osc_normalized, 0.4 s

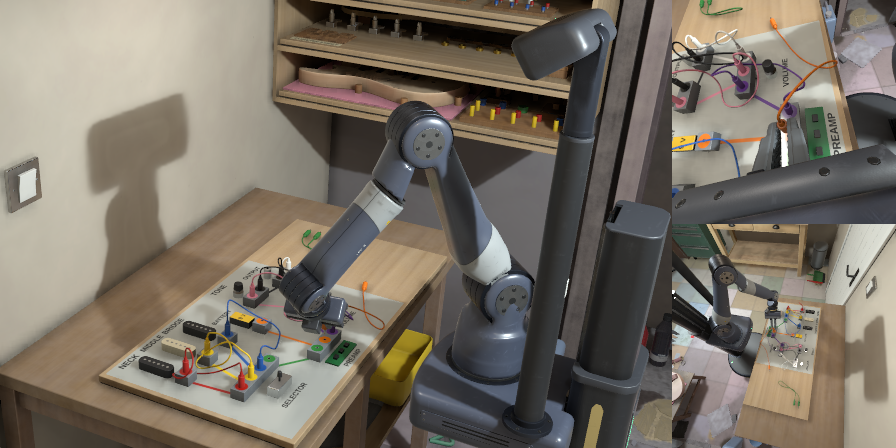R 376 98 87, 13 -69 -71, -98 -18 0, 11. Base. Camera -272 1505 1035, 37 -82 -43, -90 -43 5

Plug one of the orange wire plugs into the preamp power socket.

[0.000, 0.000, 0.000, 0.000, 0.000, 0.000, 0.99, 0.000, 0.000, 0.000]
